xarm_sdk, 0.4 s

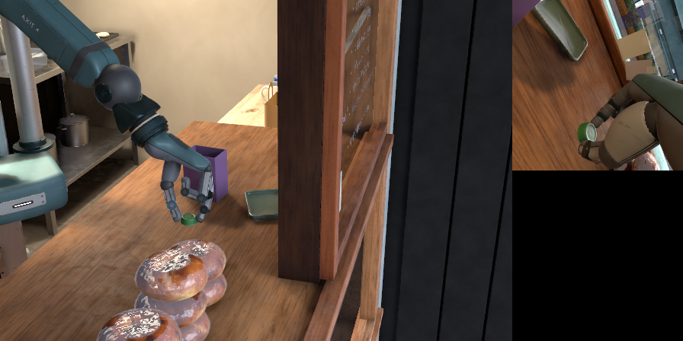R 516 319 49, 27 -17 -95, 52 85 -1, 11, tips 14 29 124, 15 66 126, 7 45 63. Camera 1442 -37 544, -82 43 -39, 47 88 -2
arm.set_servo_cartesian([516.3, 319.0, 49.3, -179.7, 18.9, 148.9])
arm.set_gripper_position(99)
arm.move_thumb(14.2, 29.2, 124.1)
arm.move_index(15.1, 66.2, 125.5)
arm.move_middle(6.6, 44.7, 63.4)

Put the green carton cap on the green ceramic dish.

arm.set_servo_cartesian([499.5, 415.8, 50.1, -180.0, 18.8, 156.8])
arm.set_gripper_position(0)
arm.move_thumb(15.2, 40.7, 121.1)
arm.move_index(17.0, 53.7, 121.5)
arm.move_middle(6.6, 44.8, 62.7)
